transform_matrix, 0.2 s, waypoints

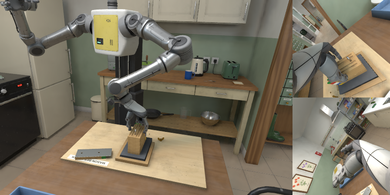R 556 -81 1474, 5 100 -3, 98 -6 -18, 104, tips 9 -10 133, 25 112 135, 7 113 135, -11 113 131. L 382 463 915, -1 -1 -100, 37 -93 0, 40, tips 12 -12 134, 17 -88 135, 7 -49 68, -11 -47 60. Camera 1005 912 1370, -78 -51 -35, -56 83 4
right matrix: 0.184 0.982 0.051 0.556 0.021 -0.056 0.998 -0.081 0.983 -0.183 -0.030 1.474; gripper: 0.104; thumb: 0.009 -0.010 0.133; index: 0.025 0.112 0.135; middle: 0.007 0.113 0.135; ring: -0.011 0.113 0.131
left matrix: 0.927 0.375 -0.012 0.382 0.374 -0.927 -0.006 0.463 -0.013 0.001 -1.000 0.915; gripper: 0.040; thumb: 0.012 -0.012 0.134; index: 0.017 -0.088 0.135; middle: 0.007 -0.049 0.068; ring: -0.011 -0.047 0.060

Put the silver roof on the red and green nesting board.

right matrix: 0.183 0.982 0.051 0.556 0.020 -0.056 0.998 -0.080 0.983 -0.182 -0.030 1.474
left matrix: 0.843 0.534 -0.061 0.387 0.532 -0.845 -0.044 0.459 -0.075 0.005 -0.997 0.958; gripper: 0.048; thumb: 0.011 -0.008 0.134; index: 0.017 -0.093 0.135; middle: 0.007 -0.048 0.078; ring: -0.011 -0.044 0.070
